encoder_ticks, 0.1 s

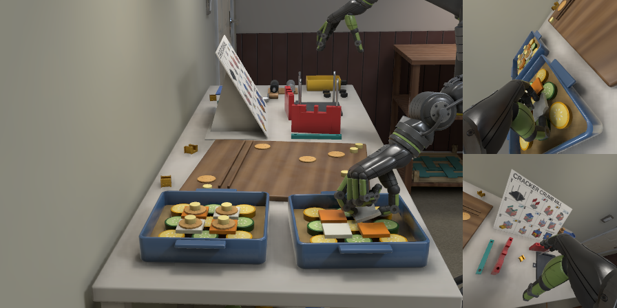R joints 114 7 -87 103 -103 95 -85, 420 71 1117, 0 0 -100, 100 0 0, 96, tips 15 -12 123, 21 106 124, 4 106 125, -13 107 122, -28 104 102. L joints 80 131 -102 95 84 -29 -7, 145 736 914, -8 24 -97, -89 -45 -4, 20, tips 17 -22 107, 17 -72 108, 6 -43 74, -9 -40 66, -21 -39 59. Torso joints 412. Base. Camera -110 1729 1367, 45 -84 -31, -88 -47 -2
3340,2129,1062,3217,880,3124,1077,96,15,-12,123,21,106,124,4,106,125,-13,107,122,-28,104,102,2958,3533,890,3135,3007,1715,1965,20,17,-22,107,17,-72,108,6,-43,74,-9,-40,66,-21,-39,59,412,0,0,2048

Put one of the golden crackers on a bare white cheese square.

3340,2129,1062,3217,880,3124,1077,96,15,-12,123,21,106,124,4,106,125,-13,107,122,-28,104,102,2958,3533,890,3135,3007,1715,1966,21,17,-21,107,17,-72,108,6,-43,74,-10,-40,66,-21,-39,59,412,0,0,2048
